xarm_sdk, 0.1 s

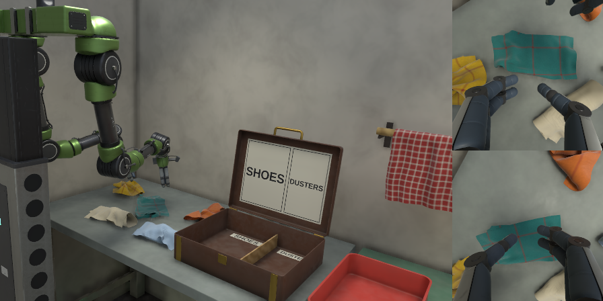R 566 -83 918, 10 -10 -99, -70 -71 0, 32, tips 0 -26 146, 12 24 147, -12 24 146. L 477 68 933, 28 -25 -93, -66 -75 1, 31, tips 0 25 145, 12 -24 146, -12 -23 146. Base. Camera -783 -1378 1532, 80 56 -23, 58 -81 5
right.set_servo_cartesian([565.9, -82.6, 918.0, -180.0, -8.2, -44.6])
right.set_gripper_position(217)
right.move_thumb(0.0, -25.5, 145.8)
right.move_index(11.5, 23.7, 146.6)
right.move_middle(-11.5, 23.7, 146.5)
left.set_servo_cartesian([476.7, 67.9, 932.6, 179.3, -22.1, -40.7])
left.set_gripper_position(211)
left.move_thumb(0.0, 24.9, 145.3)
left.move_index(11.5, -23.6, 146.4)
left.move_middle(-11.5, -23.3, 146.2)
base.move(0.0, 0.0, 0.0)

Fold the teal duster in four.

right.set_servo_cartesian([558.7, -88.3, 908.2, -179.9, -7.3, -44.3])
right.set_gripper_position(220)
right.move_thumb(0.0, -25.8, 145.8)
right.move_index(11.5, 24.5, 146.6)
right.move_middle(-11.5, 24.5, 146.5)
left.set_servo_cartesian([494.0, 74.2, 929.8, 178.8, -20.6, -31.0])
left.set_gripper_position(213)
left.move_thumb(0.0, 25.1, 145.3)
left.move_index(11.5, -23.2, 146.4)
left.move_middle(-11.5, -24.2, 145.9)
base.move(-0.1, 0.0, 0.0)
